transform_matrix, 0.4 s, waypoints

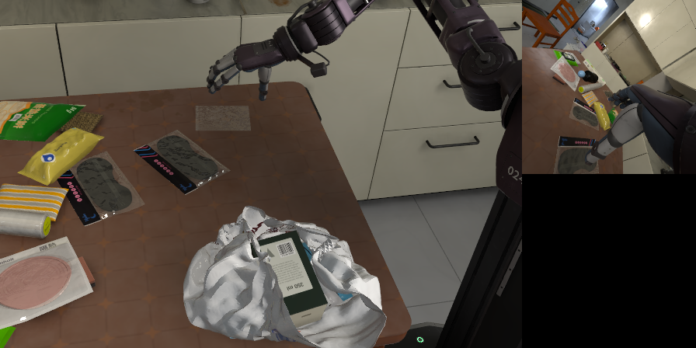R 363 -482 1052, 23 -25 -94, 88 -35 31, 81, tips 12 -12 103, 18 91 103, 3 91 104, -11 92 101, -24 89 85. Base. Camera 962 324 1720, -48 -58 -65, -80 60 6
matrix: 0.406 0.883 0.233 0.363 0.903 -0.349 -0.252 -0.482 -0.141 0.313 -0.939 1.052; gripper: 0.081; thumb: 0.012 -0.012 0.103; index: 0.018 0.091 0.103; middle: 0.003 0.091 0.104; ring: -0.011 0.092 0.101; little: -0.024 0.089 0.085
base: 0.000 0.000 0.000

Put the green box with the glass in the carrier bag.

done
